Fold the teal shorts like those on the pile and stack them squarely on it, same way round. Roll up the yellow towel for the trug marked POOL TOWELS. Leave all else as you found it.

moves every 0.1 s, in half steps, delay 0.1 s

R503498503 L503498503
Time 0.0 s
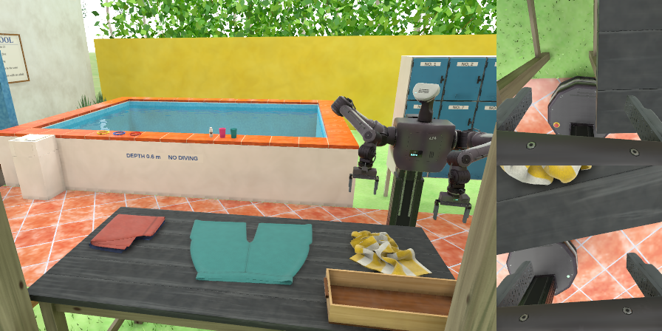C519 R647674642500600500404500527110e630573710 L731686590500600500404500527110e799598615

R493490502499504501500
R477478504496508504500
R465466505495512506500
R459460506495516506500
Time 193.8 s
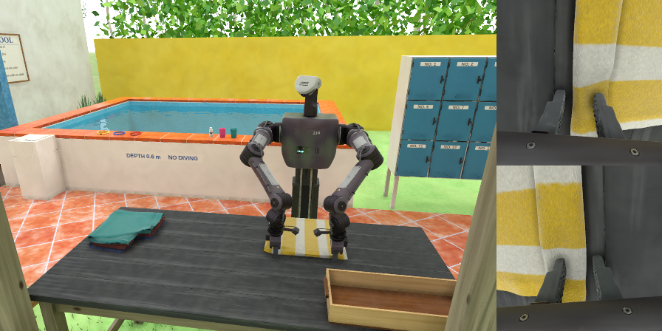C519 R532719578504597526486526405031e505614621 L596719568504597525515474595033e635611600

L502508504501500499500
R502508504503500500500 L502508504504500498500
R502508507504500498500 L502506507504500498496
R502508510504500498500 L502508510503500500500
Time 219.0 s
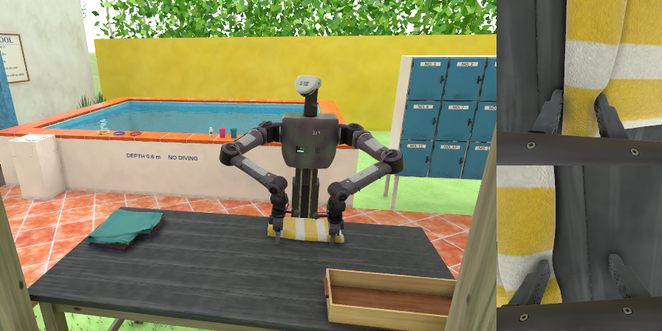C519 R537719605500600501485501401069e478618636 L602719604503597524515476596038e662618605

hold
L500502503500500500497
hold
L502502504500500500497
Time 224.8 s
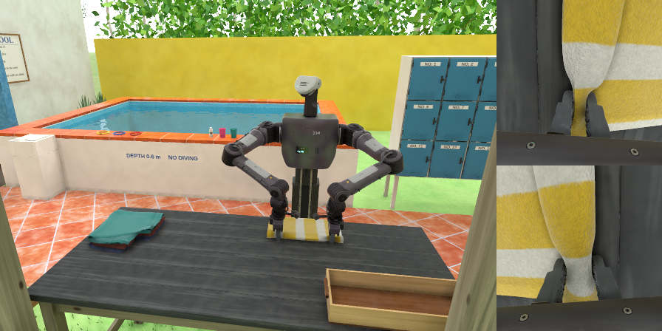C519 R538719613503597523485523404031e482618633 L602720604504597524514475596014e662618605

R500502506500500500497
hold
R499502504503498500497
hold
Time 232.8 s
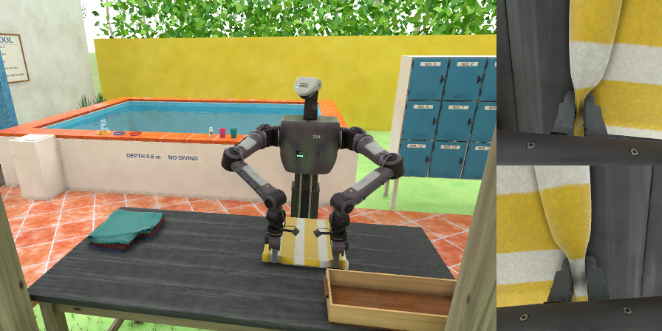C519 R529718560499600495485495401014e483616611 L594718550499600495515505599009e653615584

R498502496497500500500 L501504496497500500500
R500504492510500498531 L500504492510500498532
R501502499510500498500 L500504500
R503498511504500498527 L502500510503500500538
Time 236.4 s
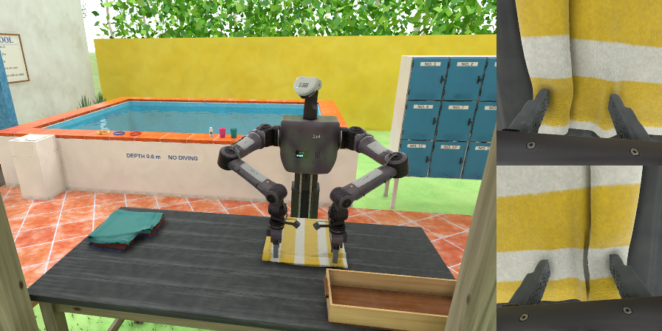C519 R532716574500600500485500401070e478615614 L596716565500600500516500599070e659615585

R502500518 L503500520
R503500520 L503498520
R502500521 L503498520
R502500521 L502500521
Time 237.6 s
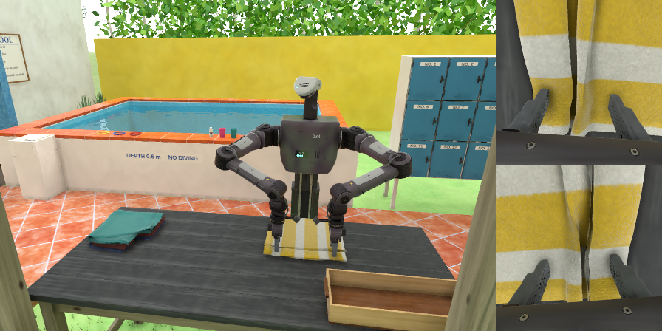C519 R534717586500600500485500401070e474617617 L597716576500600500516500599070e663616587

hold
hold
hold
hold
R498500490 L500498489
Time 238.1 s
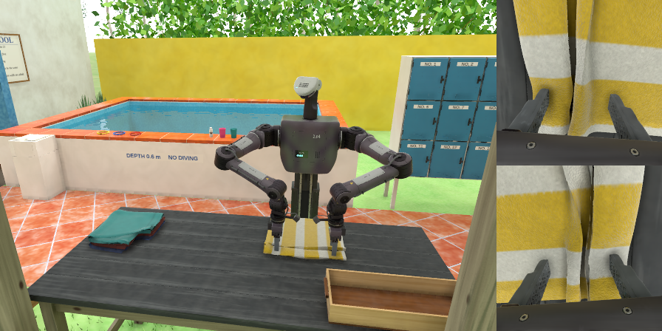C519 R534716588500600500485500401070e474617617 L598717578500600500515500599070e664616588

R496500477 L498498476
R496498472 L495500470
R496498469 L495500470e483494492
R496498472 L495498473
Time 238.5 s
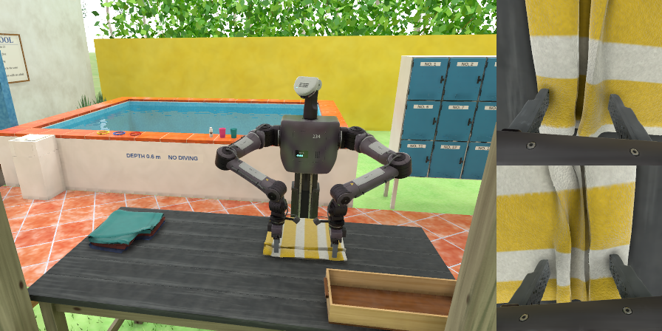C519 R534717583500600500485500401070e475617616 L597717573500600500515500599070e662616587

R496498472 L495498473
R496498475e515494487 L496498475
R496500475 L496498475
R496500477 L498498476
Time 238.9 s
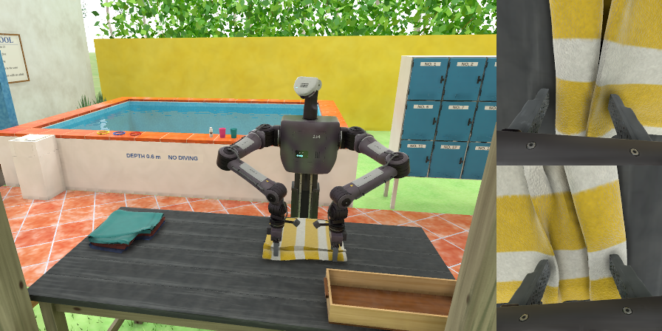C519 R533716577500600500485500401070e477616614 L596717567500600500515500599070e660615586

R497498480 L496498477
R495498482 L497498480
R498498484 L498498484
R500498489 L498500490
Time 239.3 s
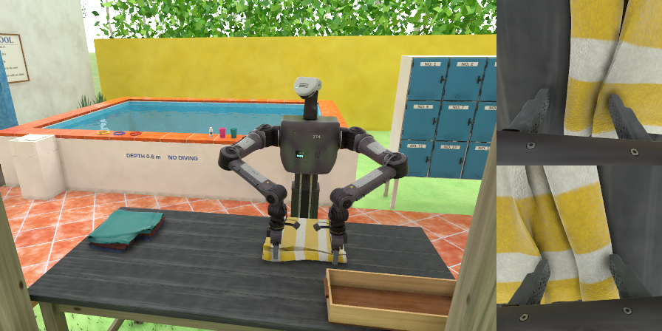C519 R532717572500600500485500401070e479615613 L595717562500600500515500599070e657615585

R498498490 L498498490
R498494493 L500494492
R500486494 L500486494
R498480496 L500480497
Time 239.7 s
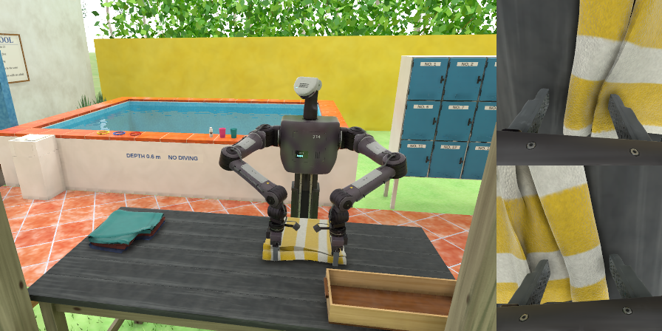C519 R531716569500600500485500401070e480615612 L595716559500600500515500599070e656615585

R500476497 L500476497
R500474500 L501474499
R500474500 L501474501
R501484501 L500484503
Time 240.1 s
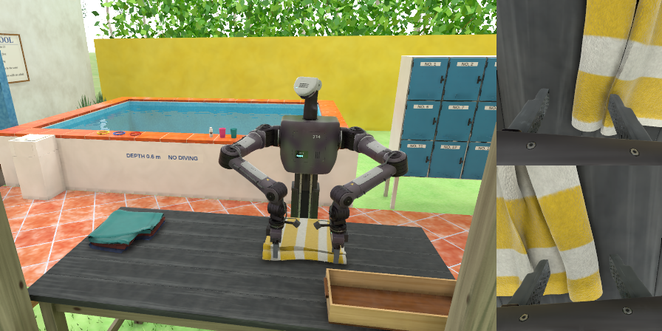C519 R531711568500600500485500401070e480613612 L595711558500600500515500599070e657613584

R500494503
hold
hold
hold
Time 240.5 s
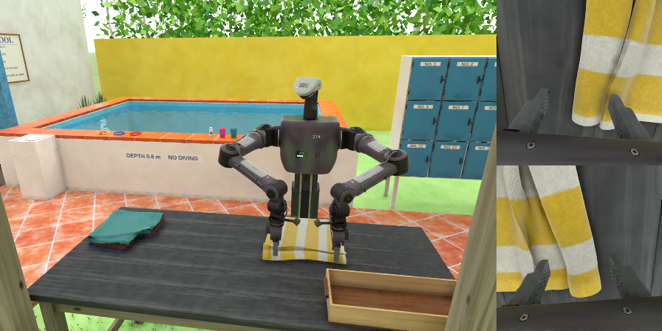C519 R531709568500600500485500401070e479612612 L595709558500600500515500599070e657612585

hold
hold
hold
hold
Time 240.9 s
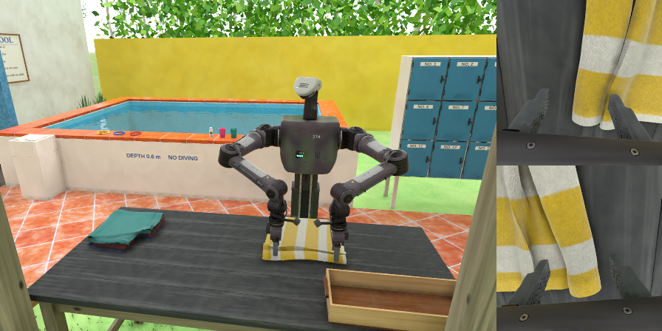C519 R531709568500600500485500401070e479612612 L595709558500600500515500599070e657612585

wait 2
R498504496506500500495 L500502500506500500495
R498508490511500500500 L499506499510500498500
R500508492513500498500e529498481 L499508501513500498500e470496491
R500508494513500498500e529494481 L500508506513500498495e473492494
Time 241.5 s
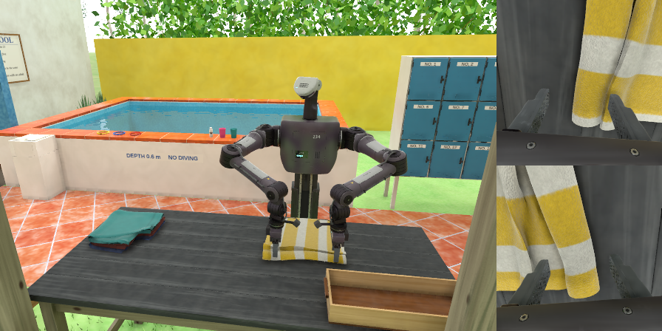C519 R531710567500600504485504401070e482613611 L595710558501600504515496599067e655612584

R500506494513500498495e531494482 L502506507513500498495e474494495
R498506496513500498500 L502506507513500498495
R500504494511500497495e533496482 L502506504511500497495
R500506497511500497500 L502506507510500498495
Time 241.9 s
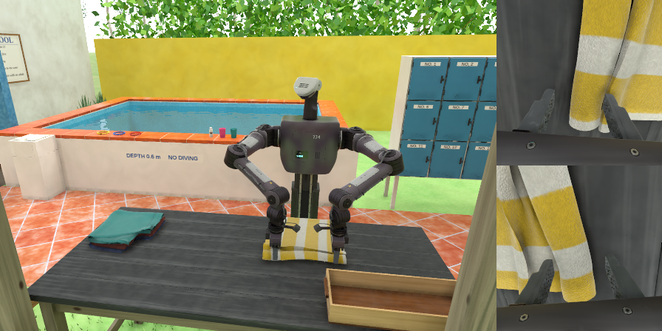C519 R531712565502599514485514402060e488612607 L595712558502599514515486598057e651611583

R500506500506500500495 L502508507506500500495
R500512508e513500495 L502512510503500500495
R502512507500500500495e512502493 L500512508500500500495
R502512504e513506495 L500512506500500500495
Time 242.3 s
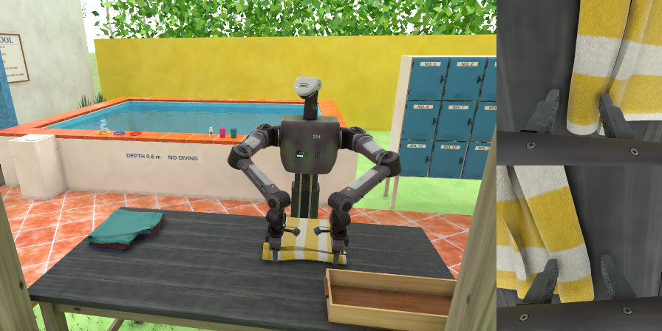C519 R531715564503598519485520403050e491611605 L595715559503598519515481597047e648613582

R500514503500500500497 L500514503
R499514501 L501514501
R500514503 L501514501
R500512503 L501514501
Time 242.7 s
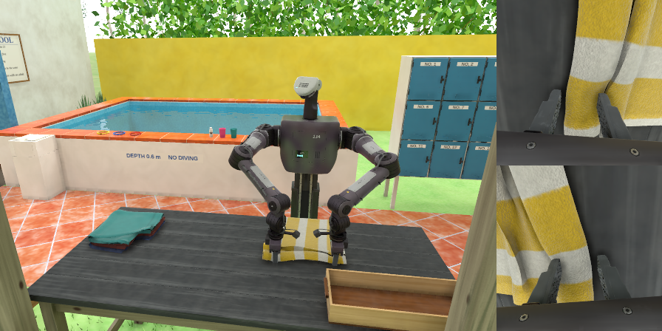C519 R531718565503598520485520403042e493612605 L595718560503598519515480597042e647614582

R499510504
L503506503
hold
R500506503499500501495 L503504503499500499495
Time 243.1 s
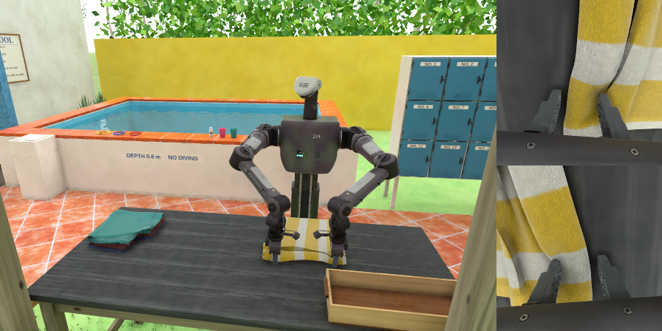C519 R531719565503598520485520403042e493613605 L595719560503598520515480597042e647615582

L503504503
R499506504
hold
R500506503500500500495 L501504501500500500495
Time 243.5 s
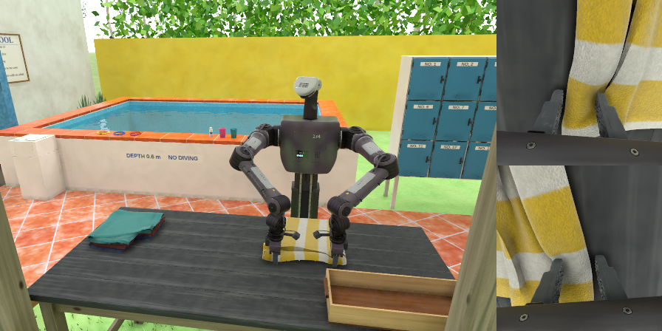C519 R531719565503598520485520403037e493613605 L595719560503598519515480597038e646615582

R499506501503500500500 L501504499503500500500
R497506497506500500495 L500506494504500498495
R497506494506500500500 L501506493507500498500
R498506493507500498495 L501504493508500500495
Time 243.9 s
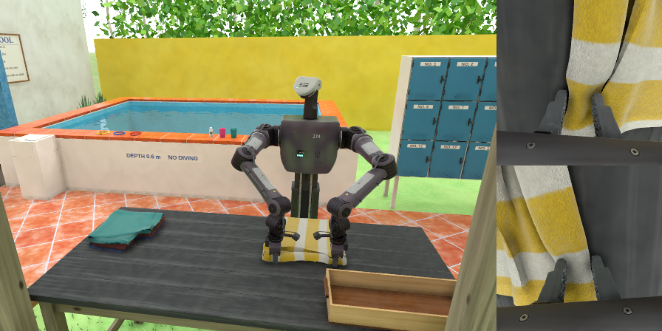C519 R531719564504597523485524404028e495614604 L595719560504597523515477596029e645615582

R497506494510500498500 L500506494510500498500e462498497
R497504494511500500495 L500506494510500498495
R497504492 L500502492504500498500
R498504493500500500495 L500504494500500500495
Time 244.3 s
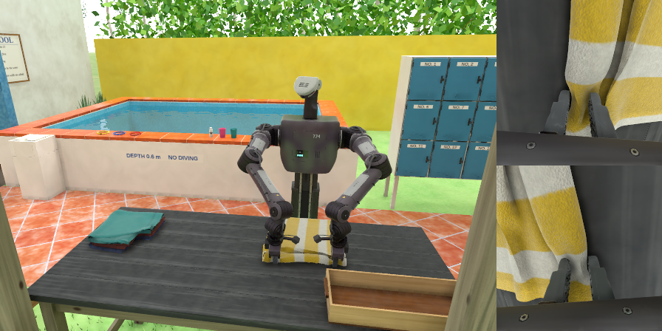C519 R531719563505595531485532406020e503615602 L595719558504595531514469594022e638615581

R498502496 L500502494
R497502497499498501495 L500502494499500499495
R499502499
R499502499497500500496 L501504499497500500495
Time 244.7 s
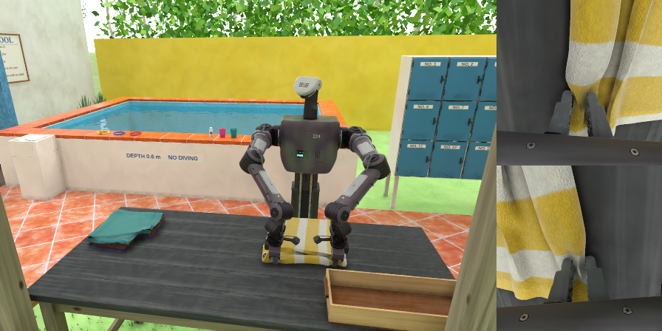C519 R531719562505595531486532406014e505616601 L594719557505595531514468594016e636615581

hold
R499504501499500501497 L501504501500500500496
L500504500500500500500
R499504501500500500497
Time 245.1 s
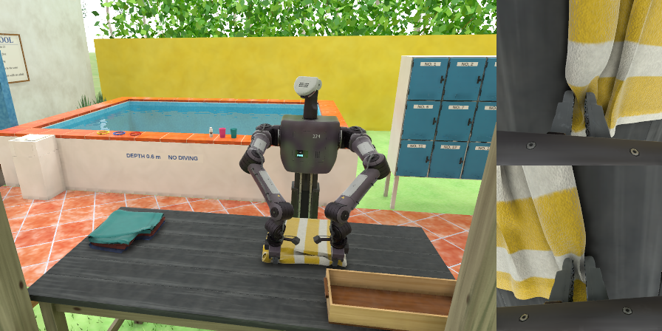C519 R530719561505595531485531406012e505616601 L594718557505595531515468594013e636615581

R499502501500500500505
L501506501497500500497
R499504501497500500505 L501506501497500500497
L501504501499500499497
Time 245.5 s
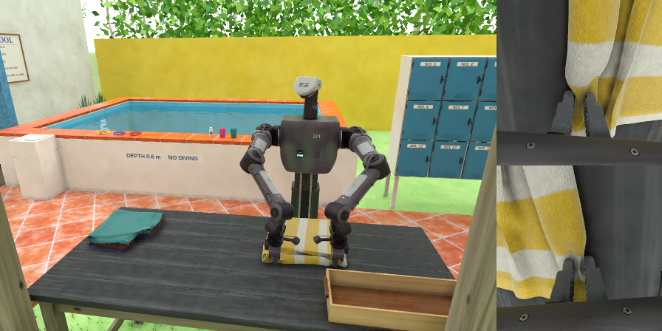C519 R531719561505595531486532406011e506616601 L594718557505595531515469594013e636615581

L501506501500500500497
L501506501499500501497
L501506501497500500497
L501506501499500499497
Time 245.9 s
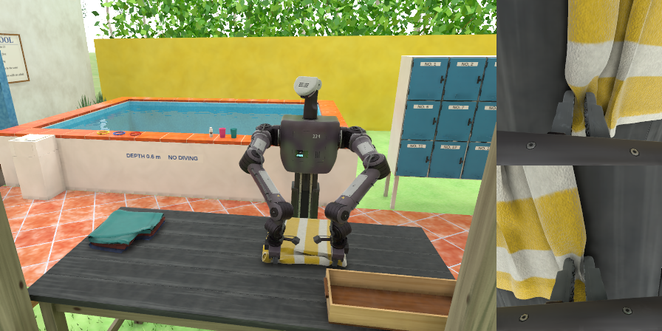C519 R530718561505595531486531406011e505616601 L594718557504595531515469594012e636615581

L501506501500500500505
hold
L501506499497500500500
R497502500496500502500 L501504496494500500500
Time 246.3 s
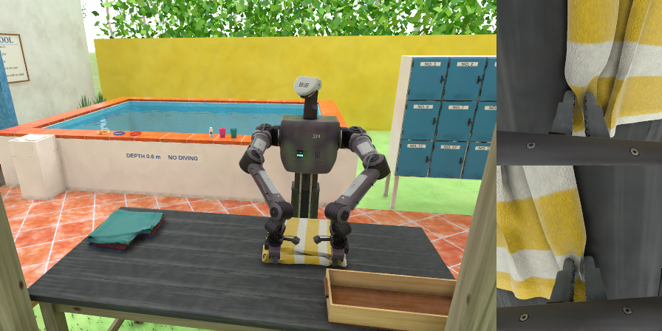C519 R530718561505595531486531406011e505616601 L594718557505595531515468594012e636615581

R497498497492500503500 L500500492490500502500
R497498494487500502500 L500498489487500502500
R498496493487500502500 L500498486486500500505
R498496493487500502500 L500498486486498500500
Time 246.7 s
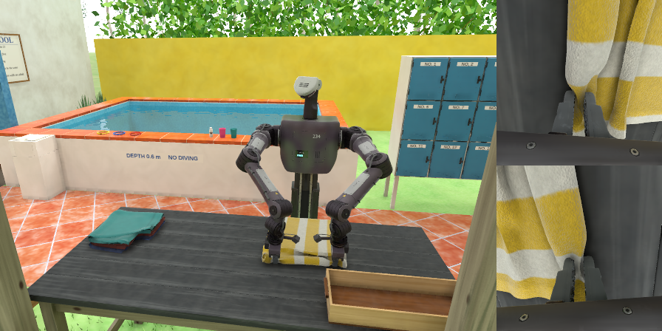C519 R530718560504597525485526404010e501614602 L594718555504597525515475595011e638614581

R497498492486500503505 L500498486486500503500
R497498492486500503500 L498498487486500503500
R500498492484500502500 L500500486484500502505
R497500492484500502500 L498500484484500502500
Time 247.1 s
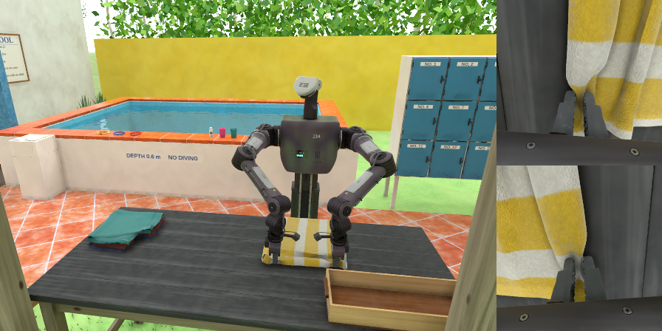C519 R530717558502599516485516402010e496612603 L593717551502599516515484598010e642613581

R498500490484500502500 L498500484484498502500
R497500489486500503500 L497500483486500503500
R497502489486500503500 L497500483486500503500
R497502489484500502500 L498500482484500502500
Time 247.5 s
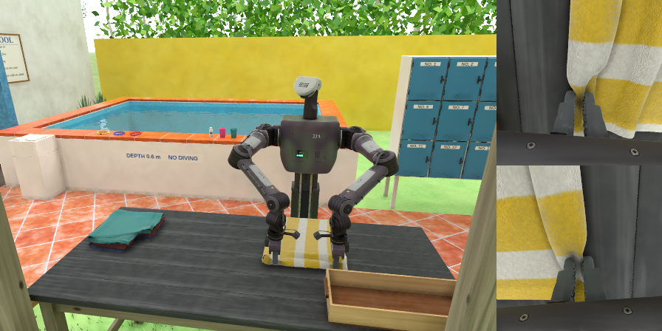C519 R530717556501600506485506401009e492611605 L593717548501600506516494599009e645612582

R498500490484500502500 L499500483484500502500
R498500490486500503500 L498500484487500502500
R497502489487500502505 L498500484487500502500
R495502490487500502500 L498500484487500502500
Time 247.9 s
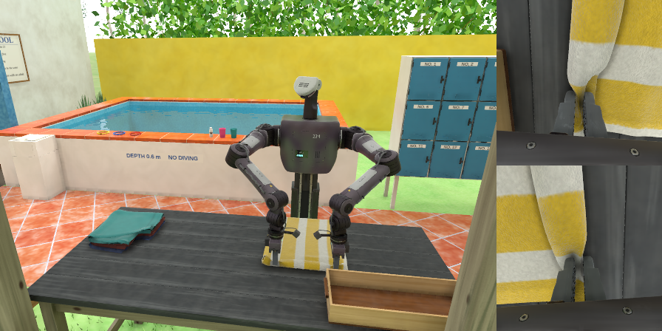C519 R529716554500600496485496401009e489611607 L592717544500600496516504599009e647611582

R497502492489500503500 L498500487489498503500
L500502492493498502505
L500502497
hold
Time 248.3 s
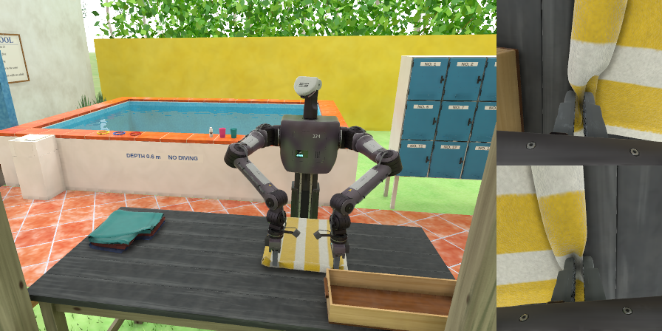C519 R529716552499600491485491402009e487611607 L592717542498600490515510598009e649611582

hold
hold
hold
hold
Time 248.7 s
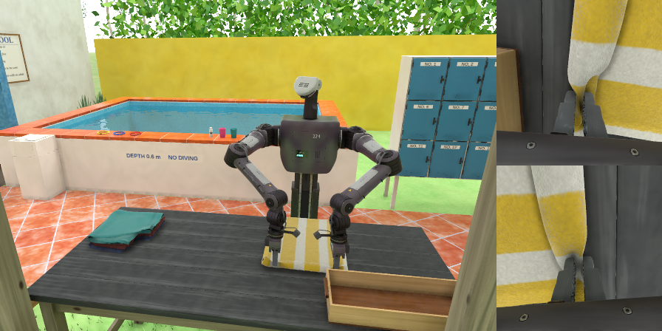C519 R529716552499600491485491402009e487611607 L592717542498600490515510598009e649611582

hold
hold
hold
hold
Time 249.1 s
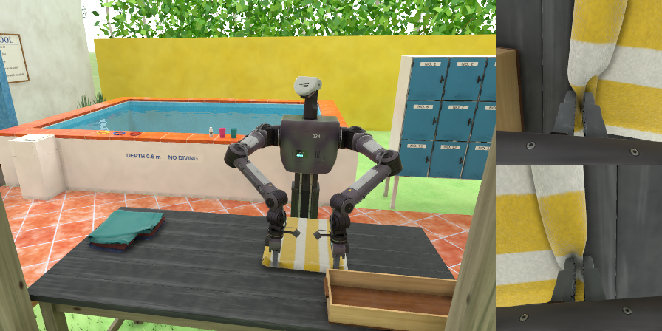C519 R529716552499600491485491402009e487611607 L592717542498600490515510598009e649611582

hold
hold
hold
hold
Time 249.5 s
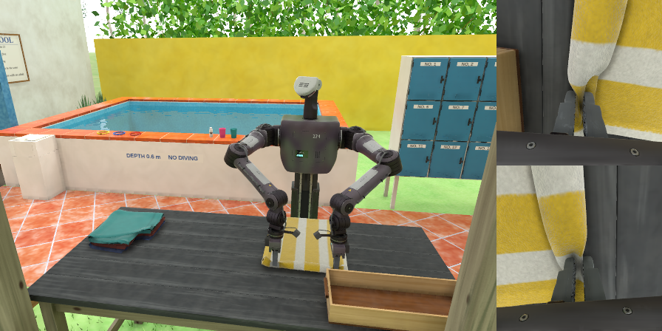C519 R529716552499600491485491402009e487611607 L592717542498600490515510598009e649611582

hold
hold
hold
hold
hold
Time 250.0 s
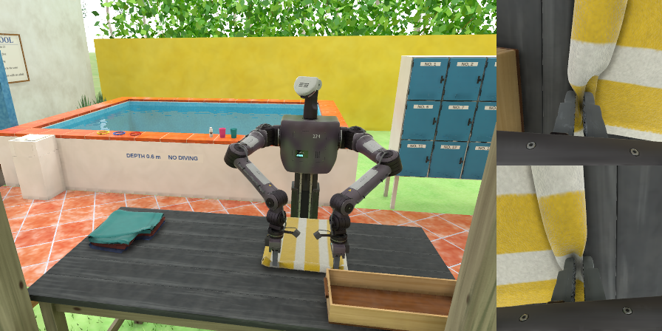C519 R529716552499600491485491402009e487611607 L592717542498600490515510598009e649611582

hold
R499496501490500502500 L501494501492502500500
R499490504484500502500 L502488504484502502500e517488502
R499488507483500503500 L503486506483500503500
R500486508482500505500e483488509 L503484508483500503500
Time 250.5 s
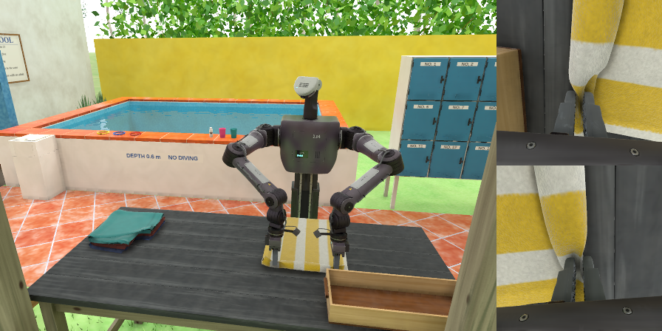C519 R529715552498599485485485402008e484610609 L592716542498599485516515598008e651610583

R500486508480500503505 L502486510480500503500
R502488510480500503500 L500490511480500503500
R502492513479502502500 L502492513480500503500
R500494514479500502500 L503492514479500502505
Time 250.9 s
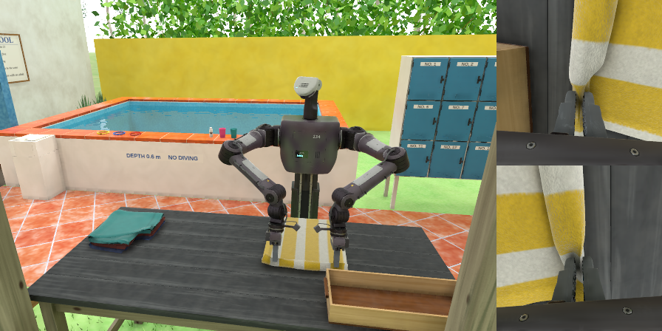C519 R529713554495596471486471405007e480608611 L592713544495596471515529595008e657609584

R502496516480500503500 L502494516477500504500
R503494517479500505500 L503496517477500504500
R503496517477500504500 L503498517480500503500
R502500518479500502500 L503498517480500503500
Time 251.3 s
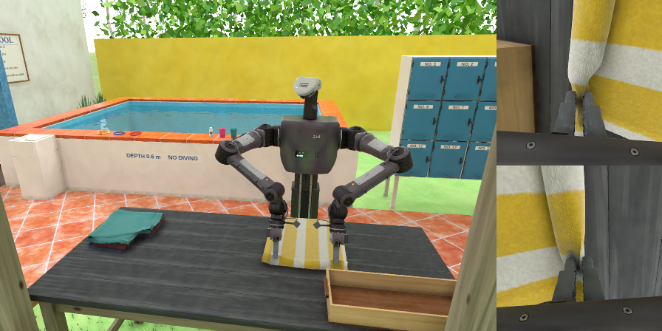C519 R530712557493590457486456411007e476609614 L593712547493590456514545588008e662609586

R502502518479500502500e495506506 L502500518477500504500
R502504518479500505500e499506501 L502504518477500504500e501506499
R503504517479500505500 L502506518480500503500
R505506518480500503500e495520506 L502506518480500503500
